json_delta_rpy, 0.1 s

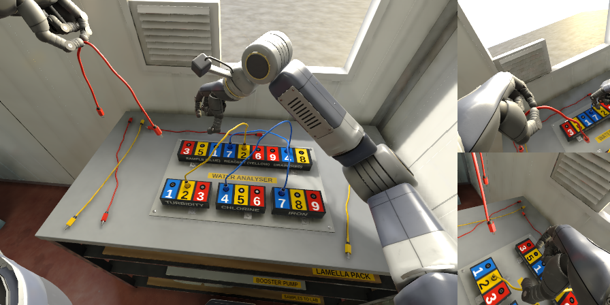R 513 110 1055, -19 29 -94, 84 54 -1, 39, tips 15 10 114, 15 84 116, 6 44 74, -10 40 66, -22 39 59. L 513 327 1236, 19 -42 -89, -96 11 -26, 0, tips 18 -38 107, 19 -52 108, 7 -45 63, -10 -43 56, -22 -42 51. Base. Camera 113 9 1387, 68 6 -73, 9 -100 0

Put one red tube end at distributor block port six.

{"right": {"position": {"x": 0.1, "y": 19.3, "z": 0.1}}, "left": {"position": {"x": -5.9, "y": 0.1, "z": 1.9}, "rotation": {"roll": -1.1, "pitch": 0.1, "yaw": 2.0}}}
